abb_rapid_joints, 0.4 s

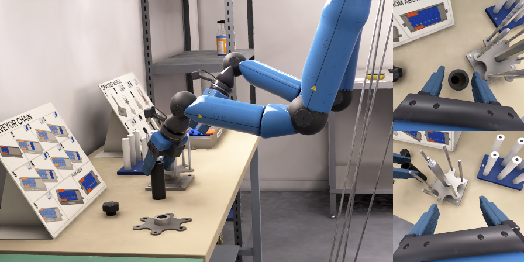R joints 3 0 115 19 -84 150, 536 -171 156, 51 29 -81, 50 -87 0, 88. L joints -11 12 88 15 -67 154, 610 56 89, 48 -34 -81, -57 -82 0, 59. Torso joints 796. Base. Camera 145 1691 517, 20 -96 -19, -98 -20 -5
T_ROB_R: MoveAbsJ [3.5,0.3,114.5,19.0,-83.9,149.8], vmax, fine, tool0;
T_ROB_R: g_MoveTo 87.9;
T_ROB_L: MoveAbsJ [-11.3,12.2,87.5,15.0,-67.1,154.4], vmax, fine, tool0;
T_ROB_L: g_MoveTo 59.0;
Set_torso [795.6];
Set_base [0.0,0.0,0.0];

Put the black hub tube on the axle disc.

T_ROB_L: MoveAbsJ [-11.4,12.2,87.7,14.6,-67.1,155.1], vmax, fine, tool0;
T_ROB_L: g_MoveTo 26.9;
Set_base [0.1,0.0,0.0];
